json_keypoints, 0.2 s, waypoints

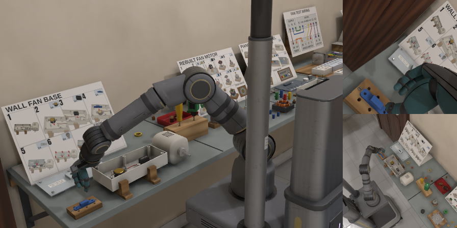R 411 393 82, -1 0 -100, 100 -1 -1, 24, tips 13 21 104, 18 57 105, 3 58 105. Base. Camera -542 859 703, 70 -62 -36, -68 -73 -5
{"arm": {"points": [412.1, 393.7, 202.1, 389.2, 393.5, 82.2, 433.3, 393.1, 82.0], "thumb": [12.8, 21.2, 103.9], "index": [17.5, 57.5, 105.0], "middle": [3.4, 58.3, 105.1]}, "base": [0.0, 0.0, 0.000]}

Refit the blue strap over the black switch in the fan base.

{"arm": {"points": [409.2, 401.3, 196.4, 385.9, 401.7, 76.6, 431.6, 401.3, 76.3], "thumb": [12.9, 20.1, 104.2], "index": [17.5, 58.2, 105.1], "middle": [3.4, 57.8, 104.6]}, "base": [-0.1, 0.2, 0.000]}
